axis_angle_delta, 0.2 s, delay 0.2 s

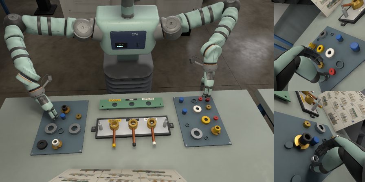R 462 -372 22, -1 0 -100, 83 55 0, 32, tips 12 17 105, 20 62 105, 5 61 105. L 406 358 72, 0 0 -100, -100 1 0, 32, tips 13 -17 104, 20 -62 105, 5 -62 105. Base. Camera 988 -31 771, -65 7 -75, 7 100 2

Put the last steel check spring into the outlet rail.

right position: 0.0 0.0 -0.2; rotation: -0.29 -0.76 -0.59 0.1; gripper: 2.3; thumb: 0.0 0.6 0.0; index: 0.0 -0.5 0.0; middle: 0.0 -0.5 0.0
left position: 0.0 0.0 0.0; gripper: 3.3; thumb: 0.0 0.0 0.0; index: 0.0 0.0 0.0; middle: 0.0 0.0 0.0
base: 0.0 0.0 0.0
